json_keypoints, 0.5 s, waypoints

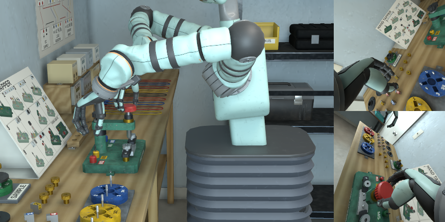R 364 54 178, 2 0 -100, 65 76 1, 43, tips 13 9 104, 20 65 105, 6 65 105. L 402 454 219, 0 0 -100, -94 34 0, 19, tips 13 -24 105, 20 -55 105, 5 -55 105. Base. Camera 127 1760 617, 6 -96 -26, -100 -6 -1
{"right": {"points": [362.2, 54.1, 298.3, 343.7, 29.7, 178.1, 384.5, 78.0, 178.6], "thumb": [13.1, 9.3, 104.4], "index": [19.9, 65.2, 105.2], "middle": [5.8, 65.0, 104.9]}, "left": {"points": [402.0, 454.1, 338.6, 383.9, 460.5, 218.6, 420.3, 447.3, 218.6], "thumb": [12.5, -23.9, 104.6], "index": [20.1, -55.4, 105.2], "middle": [5.3, -54.9, 105.0]}, "base": [0.0, 0.0, 0.000]}

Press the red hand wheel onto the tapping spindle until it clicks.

{"right": {"points": [362.2, 54.2, 286.3, 348.2, 35.1, 166.2, 379.4, 72.0, 166.5], "thumb": [16.2, 47.2, 92.7], "index": [17.9, 45.8, 100.5], "middle": [5.2, 45.6, 98.3]}, "left": {"points": [402.6, 454.3, 338.2, 384.5, 460.8, 218.2, 420.8, 447.6, 218.2], "thumb": [12.4, -23.1, 104.4], "index": [20.1, -55.6, 105.3], "middle": [5.2, -55.0, 104.4]}, "base": [0.0, 0.1, 0.000]}
